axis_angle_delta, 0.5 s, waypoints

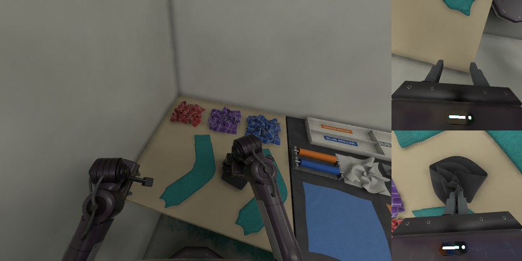R 454 -155 869, 20 -3 -98, -97 12 -21, 5. L 379 230 891, 27 6 -96, -93 27 -24, 58. Base. Head 0 49. Camera 132 1 1465, 66 0 -75, 0 -100 0

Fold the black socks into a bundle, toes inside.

right position: -1.9 0.4 -1.9; rotation: 0.56 0.35 -0.75 0.2; gripper: 0.2
left position: 0.0 0.0 0.0; rotation: 0.54 -0.83 0.10 0.6
base: 0.0 0.0 0.0
